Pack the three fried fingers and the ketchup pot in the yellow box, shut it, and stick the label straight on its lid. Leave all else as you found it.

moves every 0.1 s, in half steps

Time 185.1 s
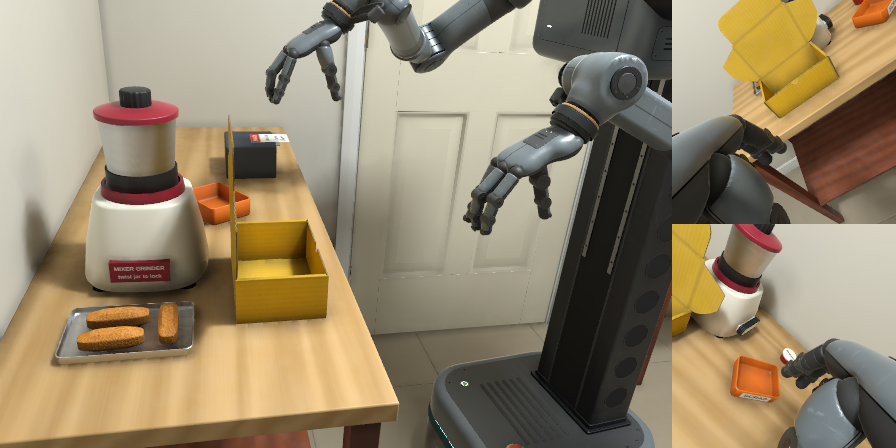C525 R489561523500600500405500469096t517487622i529606624m506607625r482607621e555548603 L568583443500600500595500531096t517513622i529394623m506393625r482393621e671567472

hold
Lm500502500
Lm500519499r501511502
Lm500544486r504542495
Li500501500m500556464r505563468
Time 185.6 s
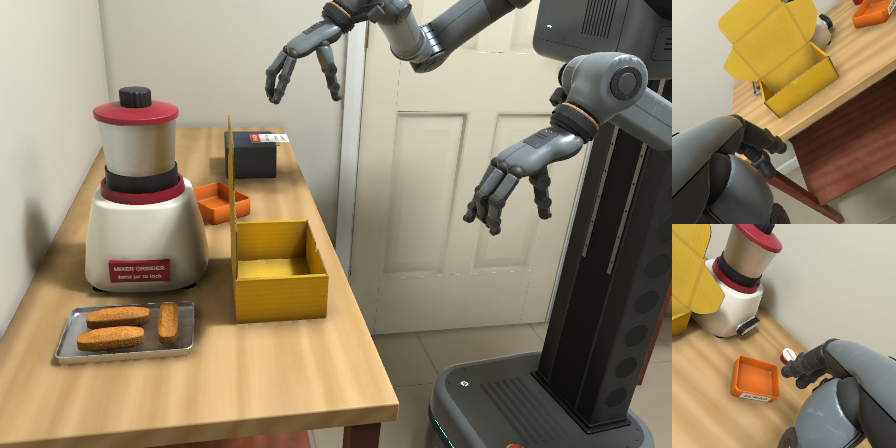C525 R489561523500600500405500469096t517487622i529606624m506607625r482607621e555548603 L568583443500600500595500531086t517513622i529394623m506426618r485421621e671567472

Lm500542457r504552450
Lm500519468r501525456
Lm500505486
Lm500502493r500501493
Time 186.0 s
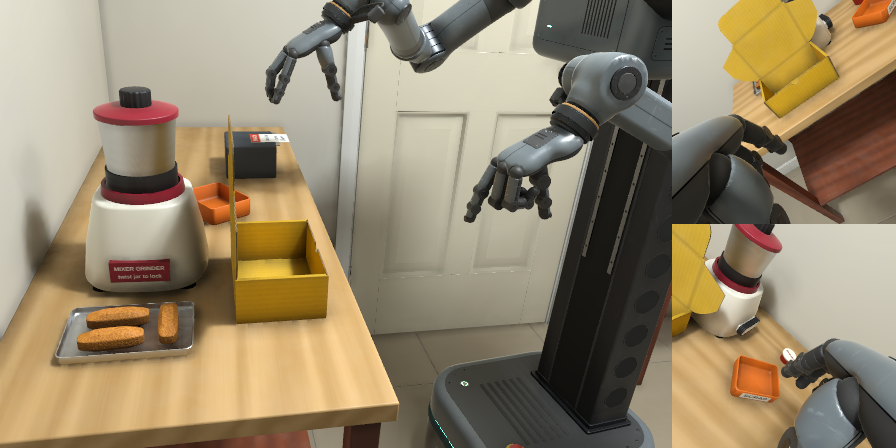C525 R489561523499600500405500469096t517487622i529606624m506607625r482607621e555548603 L568583443500600500595500531071t517513622i529395624m506456579r487460572e671567472

Li500501501m500500495r500499495
R509502495500494500500t500506502i499494501m500494500r501494500 L497496490500504500500t500495501i499506501m500500497r500499496
R522506486500486500500t500511502i499489501m500488500r501488500 L493490475500512500500
R535512474500478500500t500512501i499489501m500488500r501488500 L487482454500522500500
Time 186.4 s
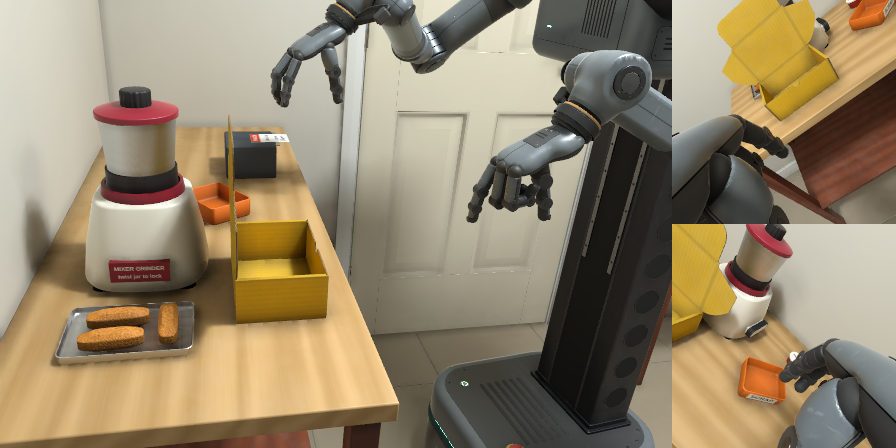C525 R492562521499600500407499463086t517495624i528597625m506599625r483598621e556549604 L567581440500600500597500525064t517508623i528401625m506456575r487460567e670567469

R548516463500470500500t500512500i499488500m500488500r501489500 L483474436500530500500t500497501i500501500
R557518458500464500500t500510500i499489500m500488500r501489500 L478468427500534500500
R559518458500462500500t500502500i500498500m500499500r501494500 L478466425500536500500
R559518458500462498500t500514500i499493500m500495500r500495500 L478466425500538502500
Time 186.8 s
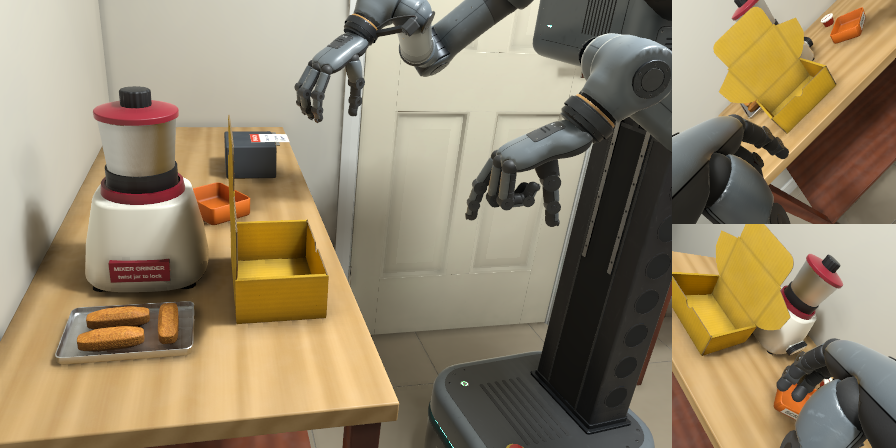C525 R504565512499600501420500440067t517505624i527588625m506589625r484587621e558550605 L563575424500600499600500499061t517506624i528401625m506456575r487460567e662566453

R559518458500462498500t500501500i500500499m500499500 L478466425502536502500
R559518458498462498500t500510500i500493500m500495500 L478466425502536502500
R557518458498462500500t500498500i500501500m500498500 L478468425500536500500
R559518458500462500500 L478468425500536500500
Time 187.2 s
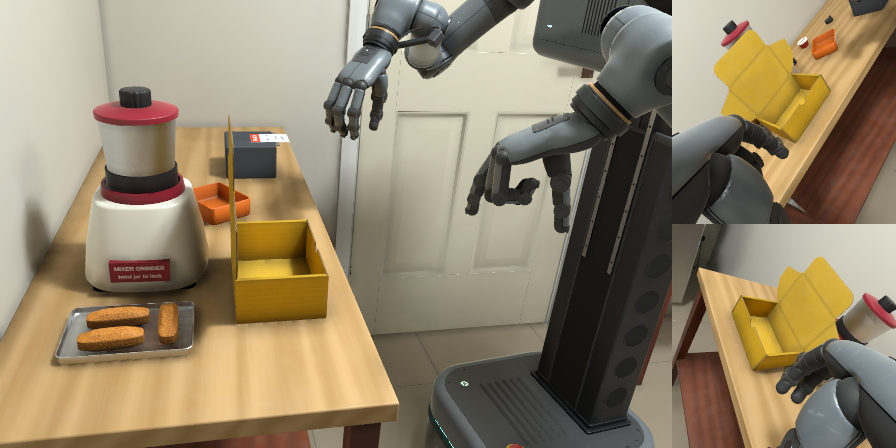C525 R517569503499600500441500420057t517511624i527584625m506585625r484585621e559552604 L558568408499600500596501472061t517506624i528401625m506456575r487460567e651561437

R559518458500462498500i500502500 L480466425500536502500
R559518458498462498500 L480466425500536502500
R557518460498462500500 L480468427500534500500
R559518458500462500500 L483472438500528500500
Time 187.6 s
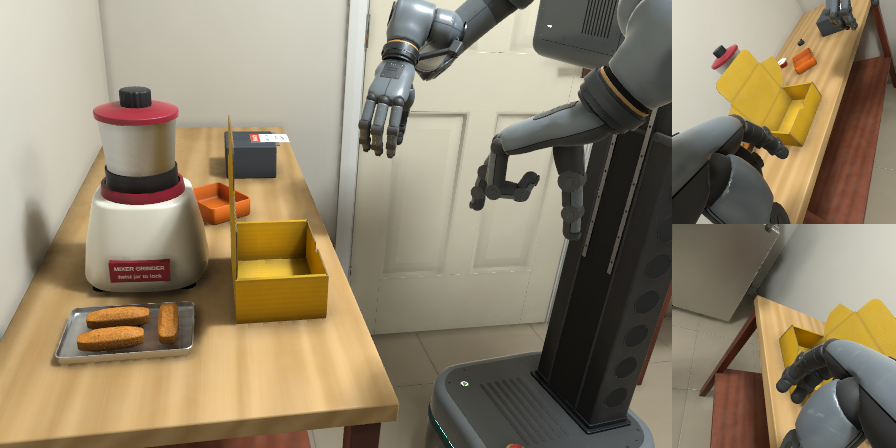C525 R530573494499600500466500406059t517509624i527585625m506585625r484585621e558552601 L553561392499600501585502448061t517506624i528401625m506456575r487460567e640551423

R557518458500462500500 L487480456500520500500
R557518460500462498500 L493488475500512500500e484474478
R556516462500464498500
R561516458498464500500 L500500498
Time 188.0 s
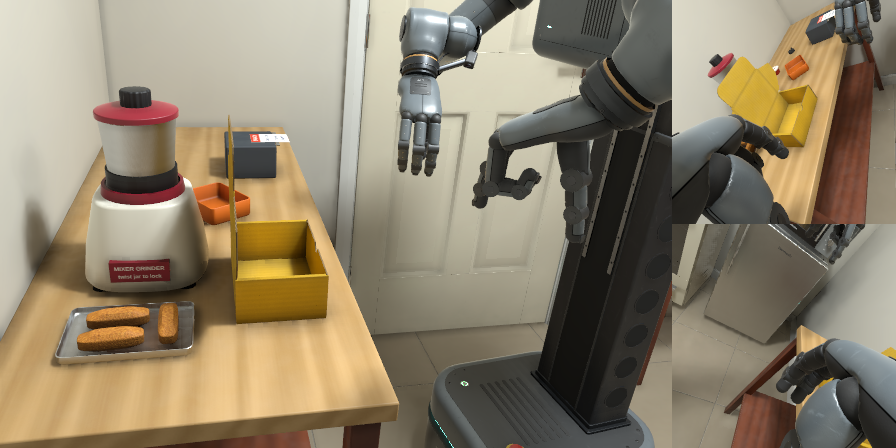C525 R542577485500600500494500400059t517509624i527585625m506585625r484585621e556552596 L552559388499600501581502441061t517506624i528401625m506456575r487460567e635545418

R559518458498462500500 L500500500500500502500
R557518460500462498500
R555516460500464500500
R548514467500470500500
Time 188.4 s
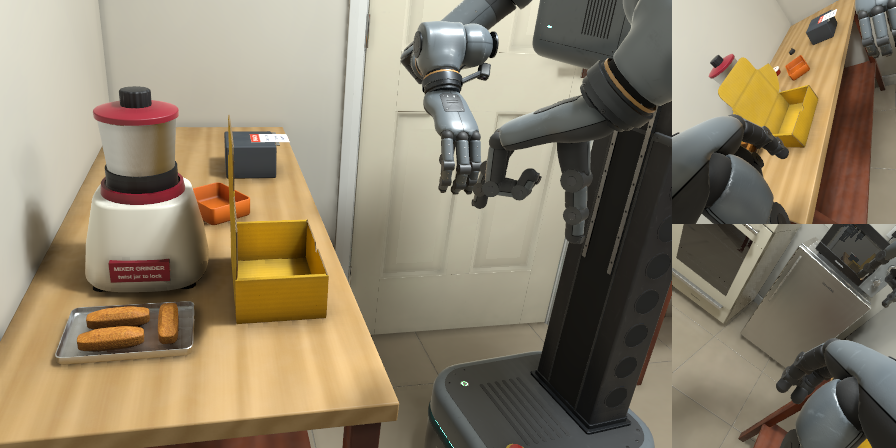C525 R554581476499600500522501402059t517509624i527585625m506585625r484585621e553552587 L552559387498600501581502441061t517506624i528401625m506456575r487460567e635545418

R537512476500476498500
R522506486498486500500
R507502495
hold
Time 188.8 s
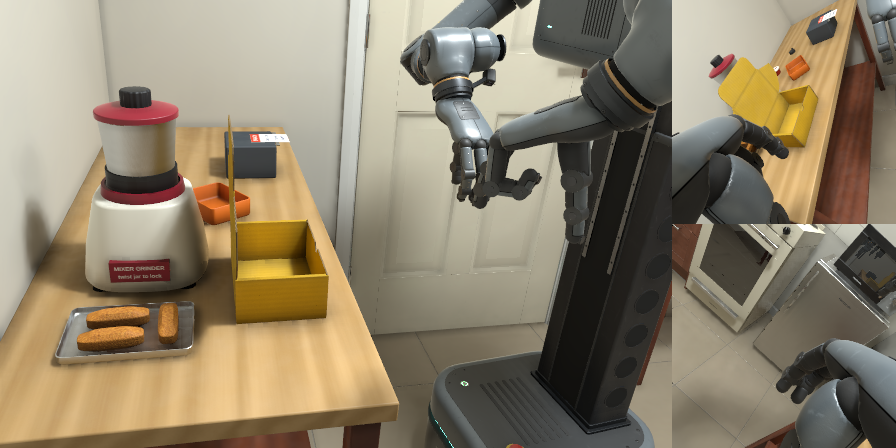C525 R558583473499600500530500405059t517509624i527585625m506585625r484585621e553551583 L552559387498600501581502441061t517506624i528401625m506456575r487460567e635545418

hold
hold
B504500499
B513500497
B525500494
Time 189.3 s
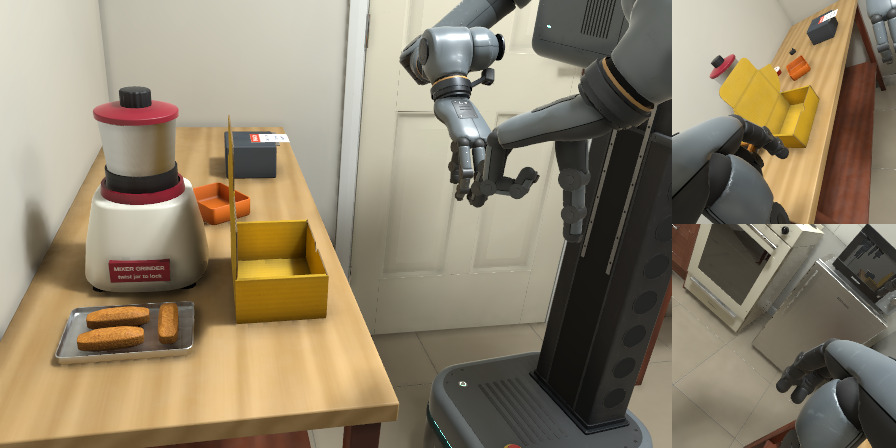C525 R557582473499600500530500404059t517509624i527585625m506585625r484585621e551551583 L550558387498600501581503441061t517506624i528401625m506456575r487460567e633545418

B537500491
B548499488
B556499486
B561499486
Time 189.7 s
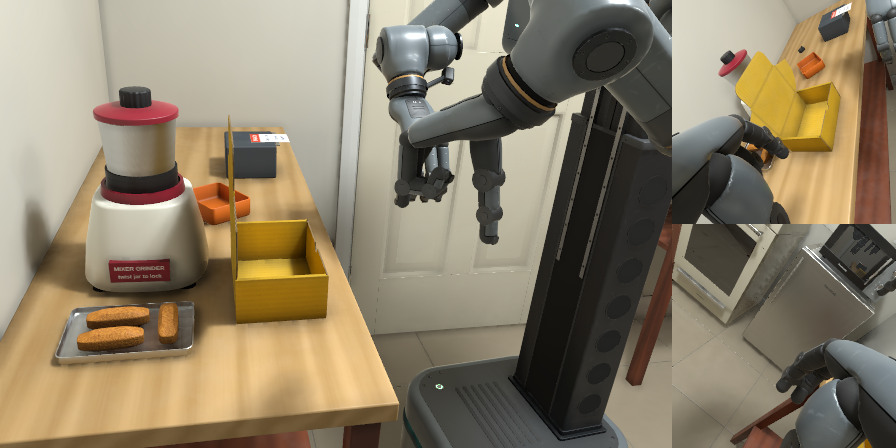C525 R535582470499600500526500403059t517509624i527585625m506585625r484585621e534551580 L526559385498600501579502438061t517506624i528401625m506456575r487460567e610545412

B563499488
B563499487
B560499487
B554499489
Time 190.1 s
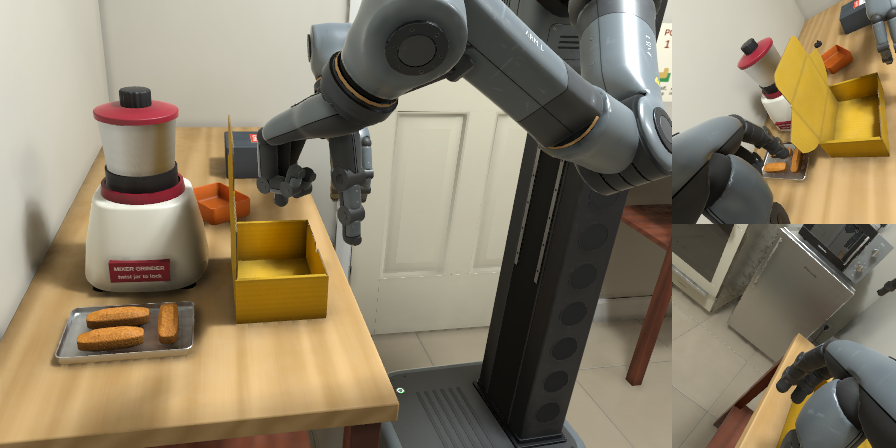C525 R506583467500600500522500403059t517509624i527585625m506585625r484585621e510551577 L493559381498600501576502435061t517506624i528401625m506456575r487460567e579545406

B547500490
B537500493
B525500495
B512500496
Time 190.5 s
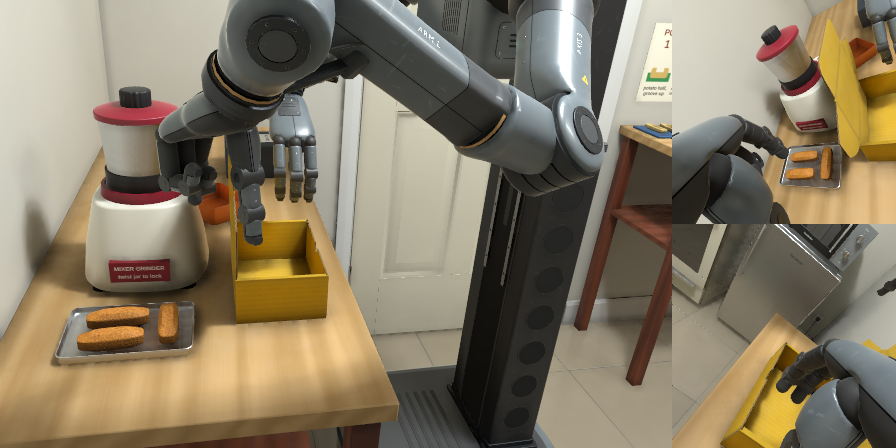C525 R488583465500600500520500402059t517509624i527585625m506585625r484585621e495551575 L473559380499600501575502433061t517506624i528401625m506456575r487460567e560545403

hold
hold
R506498501500500500500
hold
